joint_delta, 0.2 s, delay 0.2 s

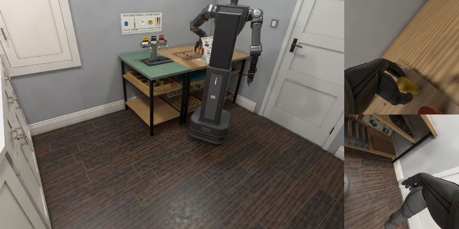R joints -40 13 0 84 1 -12 -2, 164 -299 660, -7 -19 -98, 99 13 -10, 81, tips 13 -10 103, 18 89 104, 3 90 105, -11 90 102, -24 88 86. L joints 44 44 -68 63 25 -54 84, 579 408 847, 0 0 -100, -71 -70 0, 40, tips 13 -13 104, 20 -66 105, 5 -66 105, -9 -34 56, -18 -33 50. Torso joints 862. Base. Camera -1997 -293 1515, 78 31 -55, 40 -92 5

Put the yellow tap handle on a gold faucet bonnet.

Rt500500500i500500500m500500500r500500500l500500500 L500500500500500500500487t500493500i500508500m500508500r500500500l500499499 B500500500
